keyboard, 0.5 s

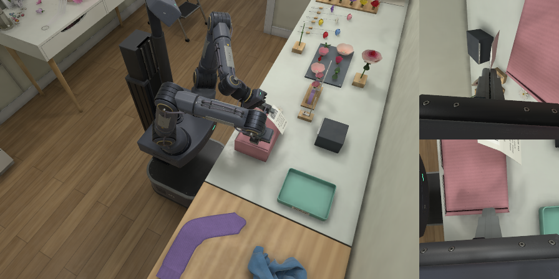R 163 960 699, 19 91 36, 89 -1 -45, 0. L 222 933 822, 81 58 -13, -53 80 28, 0. Base. Camera 1117, -3 81 59, 100 4 0

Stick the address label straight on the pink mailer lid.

L> a44 f3 s1 x1
